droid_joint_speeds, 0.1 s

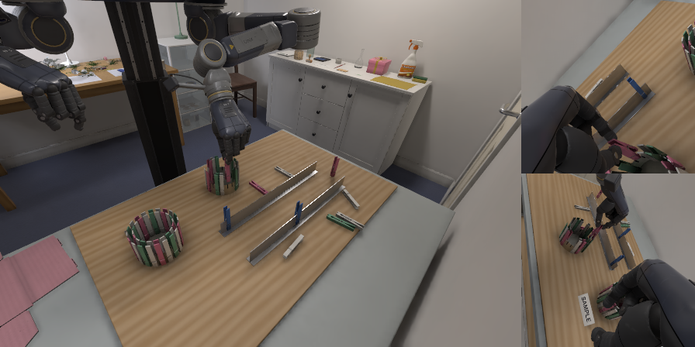R joints 68 93 -73 109 115 -71 -26, 404 -169 251, 0 0 -100, 36 93 0, 14, tips 15 26 124, 15 68 125, 7 44 74, -10 41 66, -21 39 59. L joints 43 93 -100 118 49 -75 89, 467 132 133, 3 -1 -100, -99 -10 -3, 0, tips 15 -36 123, 16 -54 125, 7 -45 64, -10 -42 56, -22 -42 51. Torso joints 600. Base. Camera 942 -14 473, -70 36 -61, 42 90 4

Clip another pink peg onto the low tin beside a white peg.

[0.01, -0.05, -0.07, 0.04, -0.06, 0.05, -0.01, 0.85, 0.000, 0.000, 0.000, 0.000, 0.000, 0.000, 0.000, 0.000, 0.000, 0.000, 0.000, 0.000, 0.000, 0.000, 0.000, -0.03, -0.30, -0.38, -0.10, -0.47, 0.14, 0.16, 1.00, 0.000, 0.000, 0.000, 0.000, 0.000, 0.000, 0.000, 0.000, 0.000, 0.000, 0.000, 0.000, 0.000, 0.000, 0.000, 0.028, 0.000, 0.000, 0.00]
